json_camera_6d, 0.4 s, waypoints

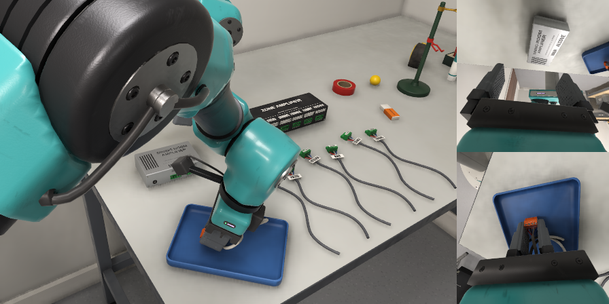R -22 138 711, -39 70 60, 20 -58 79, 19. L -107 -91 832, -36 83 43, 45 56 -69, 94. Camera 574, 5 -79 -61
{"right": {"position": [-0.022, 0.138, 0.711], "rotation": [-0.900, -0.426, -0.089, 0.195, -0.578, 0.792], "gripper": 0.019}, "left": {"position": [-0.107, -0.091, 0.832], "rotation": [0.817, 0.049, 0.575, 0.454, 0.559, -0.694], "gripper": 0.094}}

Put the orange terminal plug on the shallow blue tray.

{"right": {"position": [-0.032, 0.139, 0.715], "rotation": [-0.900, -0.426, -0.089, 0.196, -0.579, 0.791], "gripper": 0.000}, "left": {"position": [-0.124, -0.115, 0.819], "rotation": [0.816, 0.052, 0.576, 0.454, 0.559, -0.694], "gripper": 0.094}}
